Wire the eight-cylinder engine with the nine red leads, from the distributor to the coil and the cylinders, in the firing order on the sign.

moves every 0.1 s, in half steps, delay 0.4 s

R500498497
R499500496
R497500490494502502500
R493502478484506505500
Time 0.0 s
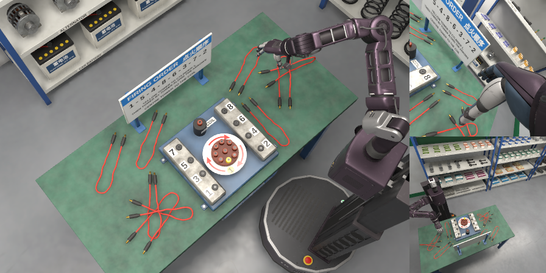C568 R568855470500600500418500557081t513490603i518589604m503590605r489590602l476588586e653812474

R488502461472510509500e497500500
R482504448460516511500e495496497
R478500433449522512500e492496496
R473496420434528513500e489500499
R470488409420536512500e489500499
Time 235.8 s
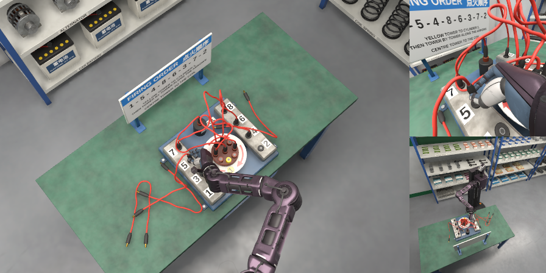C568 R495907392434572522532500595002t513529604i513549604m506538552r491536547l482535543e574851337

hold
hold
hold
hold
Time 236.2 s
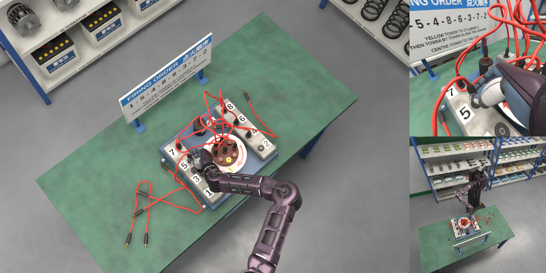C568 R495907392434572522532500595002t512529603i513549604m506538552r491536547l482535543e574851337

hold
hold
hold
hold
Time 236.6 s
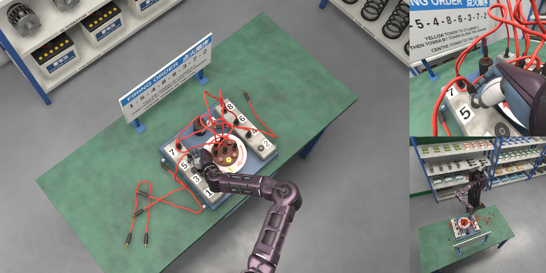C568 R495907392434572522532500595002t512529603i513549604m506538552r491536547l482535543e574851337

hold
hold
hold
hold
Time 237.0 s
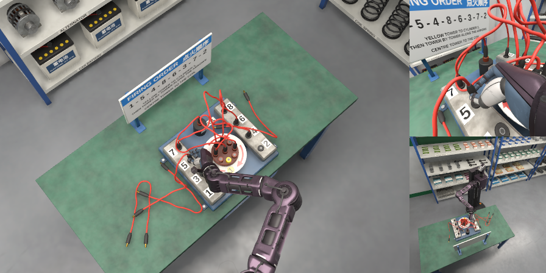C568 R495907392434572522532500595002t512529603i513549604m506538552r491536547l482535543e574851337

Rt506526488i504478489
hold
hold
hold
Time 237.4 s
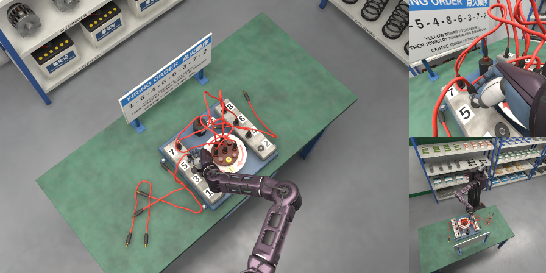C568 R495907392434572522532500595002t512529603i513549604m506538552r491536547l482535543e574851337

hold
hold
hold
hold
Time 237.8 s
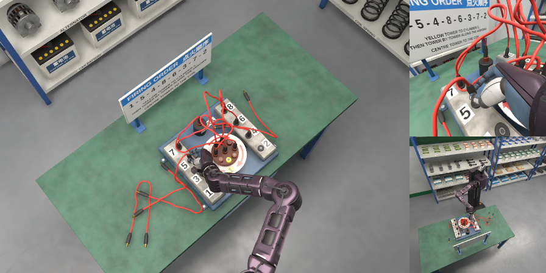C568 R495907392434572522532500595002t513529603i515549604m506538552r491536547l482535543e574851337

hold
hold
hold
hold
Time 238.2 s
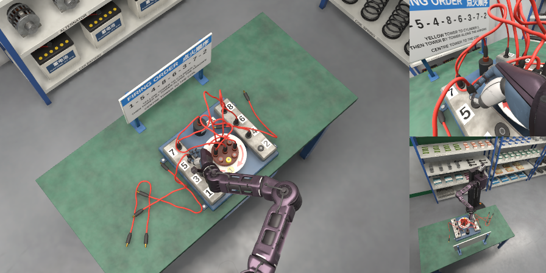C568 R495907392434572522532500595002t513529603i515549604m506538552r491536547l482535543e574851337

Rt507526487
hold
hold
hold
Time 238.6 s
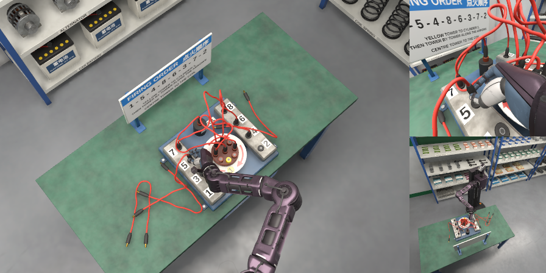C568 R495907392434572522532500595002t513529603i515549604m506538552r491536547l482535543e574851337

hold
hold
hold
hold
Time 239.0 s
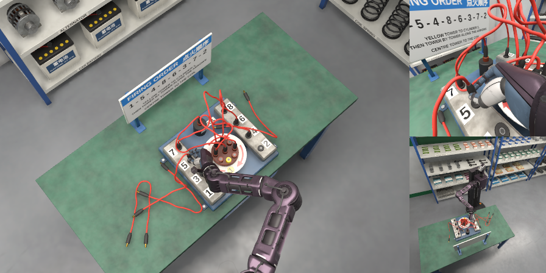C568 R495907392434572522532500595002t514529603i515549604m506538552r491536547l482535543e574851337

hold
hold
hold
hold
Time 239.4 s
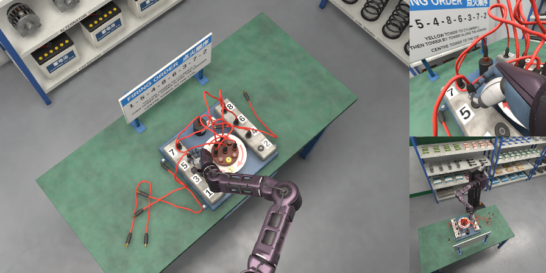C568 R495907392434572522532500595002t514529603i515549604m506538552r491536547l482535543e574851337

hold
hold
hold
hold
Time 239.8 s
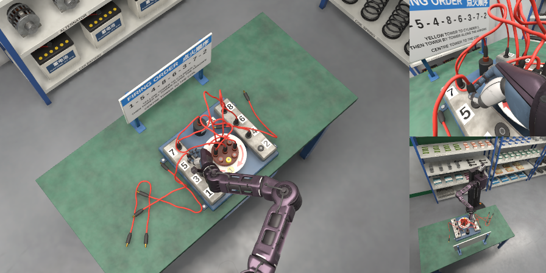C568 R495907392434572522532500595002t515529603i515549604m506538552r491536547l482535543e574851337

R502504499501500506500
R505508497499500512500
R508512498499500516500
R505510497499500516500
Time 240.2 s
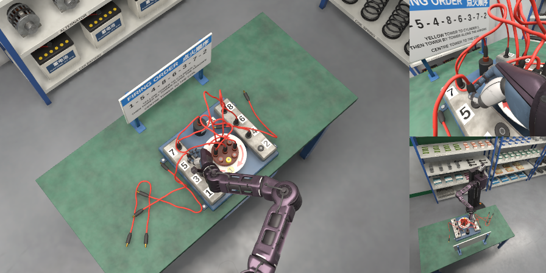C568 R495907392434572522532500595002t515529603i515549604m506538552r491536547l482535543e574851337

hold
hold
hold
hold
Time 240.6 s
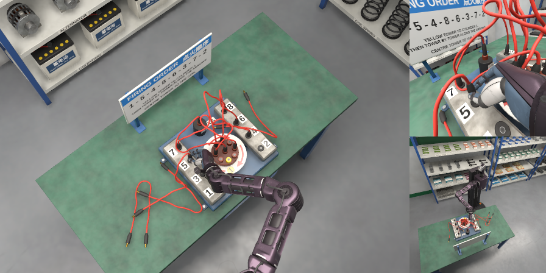C568 R496909392428566522532504595002t515529603i515549604m506538552r491536547l482535543e576851337

hold
hold
Rt503525488
hold
hold
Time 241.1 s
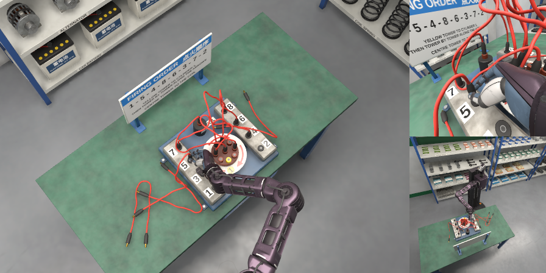C568 R496909392427565521532504595001t515529603i515549604m506538552r491536547l482535543e576851336

hold
hold
hold
hold
hold
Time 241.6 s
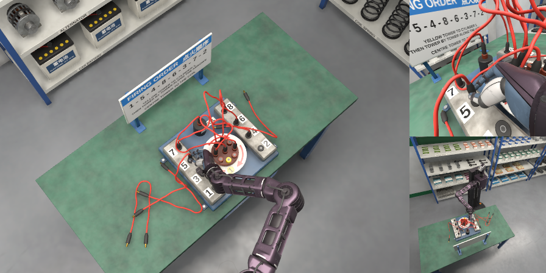C568 R496909392427565521532504595001t514529603i515549604m506538552r491536547l482535543e576851336

hold
hold
hold
hold
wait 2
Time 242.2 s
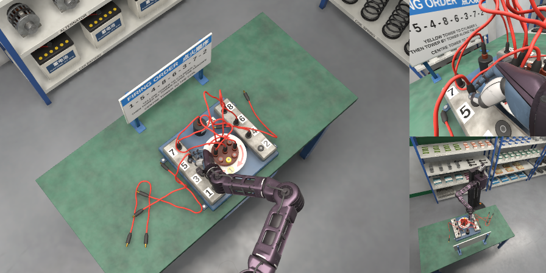C568 R496909392427565521532504595001t514529603i515549604m506538552r491536547l482535543e576851336

hold
hold
hold
hold
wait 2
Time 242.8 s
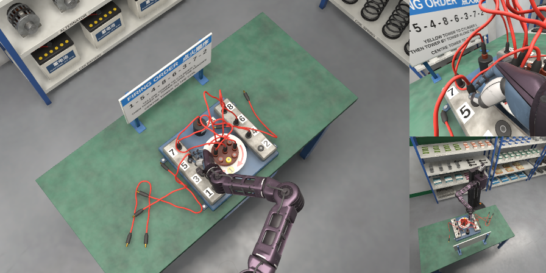C568 R496909392427565521532504595001t514529603i515549604m506538552r491536547l482535543e576851336

hold
hold
hold
hold
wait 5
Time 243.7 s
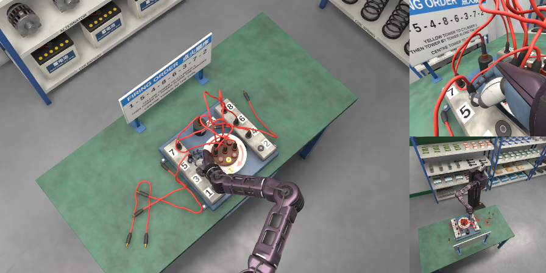C568 R496909392427565521532504595001t514529603i515549604m506538552r491536547l482535543e576851336

Rt506525488
hold
hold
hold
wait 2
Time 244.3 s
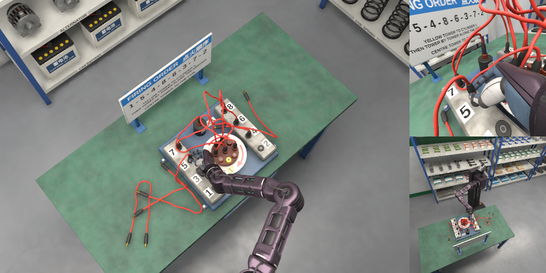C568 R496909392427565521532504595001t514529603i515549604m506538552r491536547l482535543e576851336

hold
hold
hold
hold
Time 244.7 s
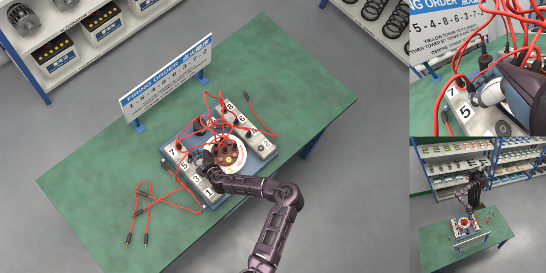C568 R496909392427565521532504595002t515529603i515549604m506538552r491536547l482535543e576851336

hold
hold
hold
hold
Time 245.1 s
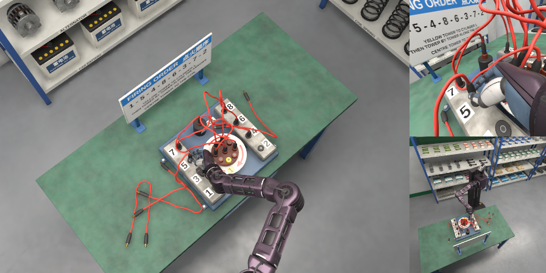C568 R496909392427565521532504595002t515529604i515549604m506538552r491536547l482535543e576851336

hold
hold
Rt503525488
hold
hold
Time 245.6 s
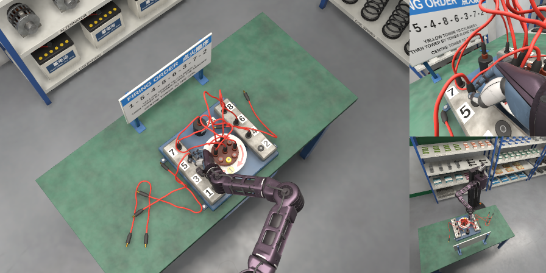C568 R496909392427565521532504595002t516529604i515549604m506538552r491536547l482535543e576851336

hold
hold
hold
hold
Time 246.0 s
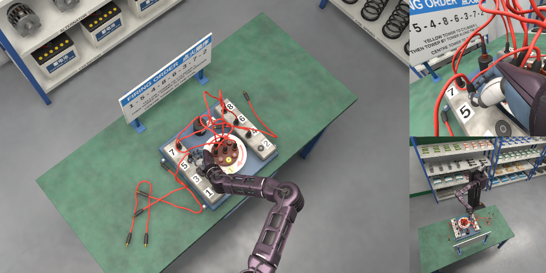C568 R496909392427565521532504595001t515529603i515549604m506538552r491536547l482535543e576851336

hold
hold
hold
hold
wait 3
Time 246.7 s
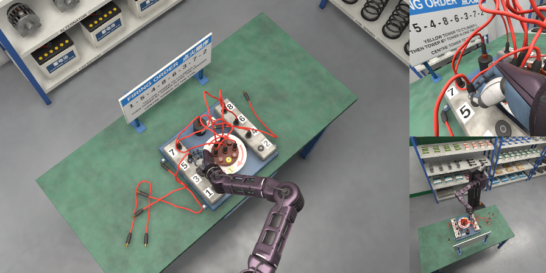C568 R496909392427565521532504595001t515529603i515549604m506538552r491536547l482535543e576851336

hold
hold
hold
hold
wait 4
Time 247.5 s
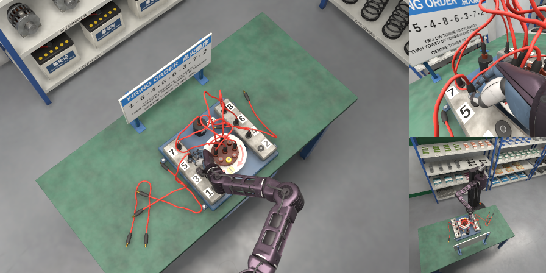C568 R496909392427565521532504595001t515529603i515549604m506538552r491536547l482535543e576851336

hold
hold
hold
hold
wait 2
